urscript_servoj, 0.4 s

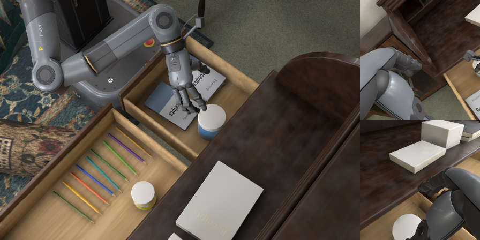R joints 48 48 -43 119 22 -102 127, 630 -158 212, 49 28 -82, 49 -87 0, 96, tips 17 -13 122, 29 102 125, 6 107 125, -18 107 121. L joints 107 54 -53 89 -98 102 -123, 508 25 440, 0 0 -100, -100 0 0, 96, tips 17 13 122, 29 -106 123, 6 -107 125, -18 -107 121. Torso joints 397. Camera 991 -674 1417, -27 31 -91, 77 64 -1
servoj([0.8337, 0.8430, -0.7481, 2.0709, 0.3821, -1.7876, 2.2105]) # right
rq_move(0) # right
set_thumb([0.017, -0.013, 0.122]) # right
set_index([0.029, 0.102, 0.125]) # right
set_middle([0.006, 0.107, 0.125]) # right
set_ring([-0.018, 0.107, 0.121]) # right
servoj([1.8632, 0.9483, -0.9299, 1.5586, -1.7182, 1.7877, -2.1552]) # left
rq_move(0) # left
set_thumb([0.017, 0.013, 0.122]) # left
set_index([0.029, -0.106, 0.123]) # left
set_middle([0.006, -0.107, 0.125]) # left
set_ring([-0.018, -0.107, 0.121]) # left
set_torso([0.397])

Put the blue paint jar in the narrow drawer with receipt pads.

halt
